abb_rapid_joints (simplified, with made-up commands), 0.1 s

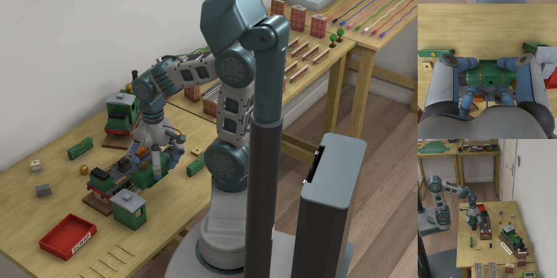R joints 73 -65 -11 137 0 54 -37, 344 -192 102, 0 0 -100, 87 49 0, 61, tips 0 -40 157, 40 0 157, 0 40 157, -40 0 157. Torso joints 576. Base. Camera -258 888 1121, 30 -74 -60, -93 -37 -1
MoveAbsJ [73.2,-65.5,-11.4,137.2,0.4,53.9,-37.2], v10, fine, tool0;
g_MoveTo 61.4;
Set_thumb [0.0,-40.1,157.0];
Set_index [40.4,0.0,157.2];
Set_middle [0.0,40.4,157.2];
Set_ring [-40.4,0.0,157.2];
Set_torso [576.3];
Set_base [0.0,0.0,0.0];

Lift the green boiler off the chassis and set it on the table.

MoveAbsJ [81.5,-77.2,-6.6,141.7,0.0,44.8,-33.6], v500, fine, tool0;
g_MoveTo 46.6;
Set_thumb [0.0,-29.4,153.8];
Set_index [23.0,0.0,151.7];
Set_middle [0.0,23.1,151.7];
Set_ring [-23.2,0.0,151.8];
Set_base [-0.1,0.0,0.0];
